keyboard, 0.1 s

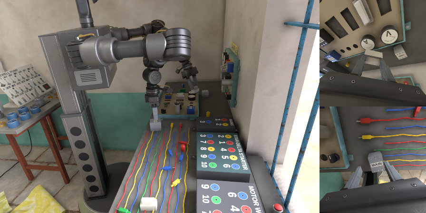R -60 471 897, 0 100 1, 1 1 -100, 64. L 195 450 1209, 28 91 -30, 74 0 68, 41. Base. Camera 555, -3 43 90, 100 8 0

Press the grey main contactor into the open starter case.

R> a1 f3 s2 L> a16 w16 e10 x11
